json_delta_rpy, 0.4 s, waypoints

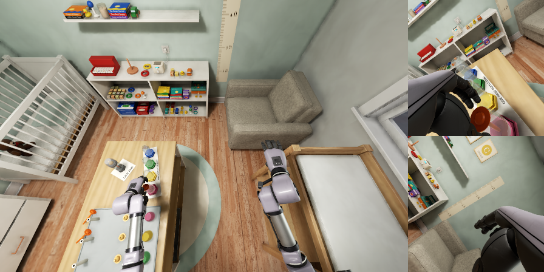R 408 -369 1163, 42 -38 -82, 89 2 45, 96, tips 15 -12 123, 26 105 124, 5 106 125, -16 106 122, -40 102 103. L 421 313 928, -1 -1 -100, -100 2 1, 50, tips 15 -14 124, 23 -79 125, 5 -79 126, -11 -40 66, -27 -38 60. Base. Camera 224 -12 1800, 48 -9 -87, -19 -98 0

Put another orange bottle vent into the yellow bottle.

{"left": {"position": {"x": -11.7, "y": 5.1, "z": 18.8}, "thumb": {"thumb_x": 0.0, "thumb_y": 0.5, "thumb_z": 0.0}, "index": {"index_x": 0.4, "index_y": -0.1, "index_z": 0.0}, "middle": {"middle_x": 0.0, "middle_y": -0.1, "middle_z": 0.0}, "ring": {"ring_x": 0.0, "ring_y": 0.0, "ring_z": 0.1}, "little": {"little_x": 0.0, "little_y": 0.0, "little_z": 0.1}}, "base": {"forward": -0.1, "left": 0.0, "turn_left": 0.0}}
